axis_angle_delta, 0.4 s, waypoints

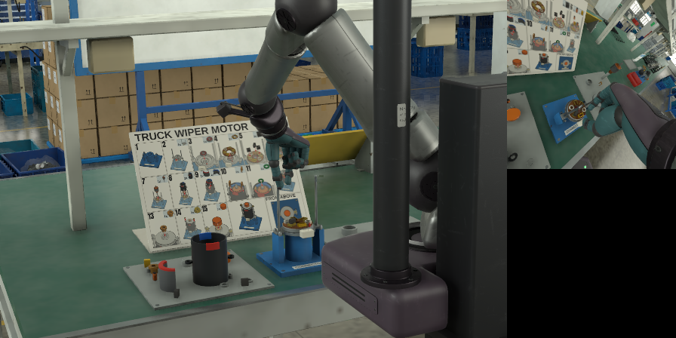R 539 59 196, 0 -3 -100, 59 -81 2, 9, tips 16 30 124, 16 65 126, 7 45 67, -10 40 61, -21 39 55. Base. Camera -1074 771 662, 90 -36 -24, -38 -93 -3

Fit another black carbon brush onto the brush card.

position: -3.9 7.6 -3.8; rotation: -0.06 0.05 1.00 26.8; thumb: -0.1 -0.1 0.0; index: -0.1 -0.1 0.0; middle: -0.1 0.0 0.6; ring: 0.0 0.0 0.3; little: 0.0 0.0 0.3
base: 0.0 0.0 0.0
